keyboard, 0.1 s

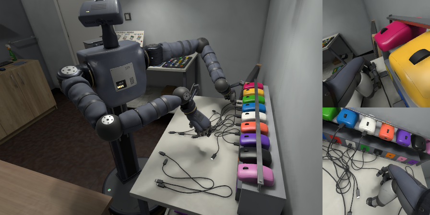R 134 580 738, -5 93 36, 80 25 -54, 50, tips 15 2 124, 15 91 125, 6 43 74, -10 40 66, -21 39 59. L 405 638 1053, 35 93 -7, -35 6 -94, 0, tips 19 -39 106, 19 -52 109, 6 -45 62, -10 -43 56, -22 -42 51. Base. Camera 672, -4 51 86, 100 8 0

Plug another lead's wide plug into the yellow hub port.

L> d1 thumb 0 -2 -1 index 0 1 -1
